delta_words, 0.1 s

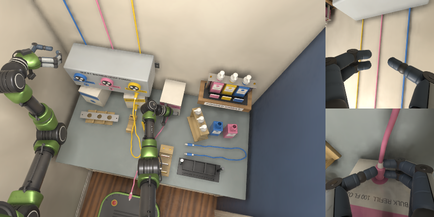R 34 1330 506, 21 95 22, -97 18 14, 7, tips 0 -11 125, 12 12 130, -12 13 131. L -428 732 547, 57 47 68, -77 0 64, 29, tips 0 23 129, 12 -22 130, -12 -23 130. Base. Camera 2173, 0 93 38, 100 1 0

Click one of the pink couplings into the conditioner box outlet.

R left 3 up 1 away 4 tipaway 0 close 7t500511492i500489492m500489492 L down 1 away 1 tipaway 0 close 1t500500500i500500500m500500500 B500500500
